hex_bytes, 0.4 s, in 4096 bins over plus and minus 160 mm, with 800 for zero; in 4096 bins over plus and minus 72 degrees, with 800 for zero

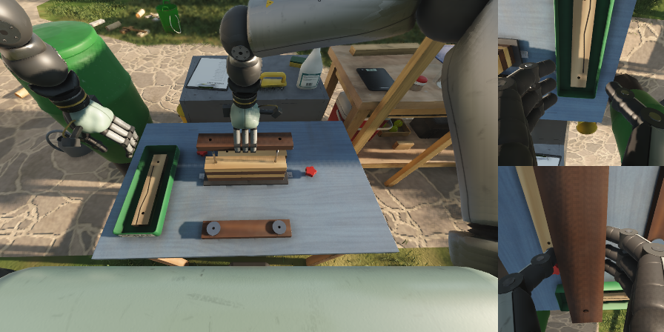R -11 438 393, -1 100 1, 2 1 -100, 50, tips 0 -35 144, 23 33 146, 0 33 146, -23 33 146. L -374 402 334, 0 100 0, -100 0 -3, 60, tips 0 40 145, 23 -38 147, 0 -38 147, -23 -37 147. Base. Head 0 56. Camera 655, 0 83 56, 100 0 0

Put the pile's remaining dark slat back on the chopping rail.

7F780B889800800800B95800800800800800800800800800800800800800800800800800800859800800800800800800800800800800800800800800800800800
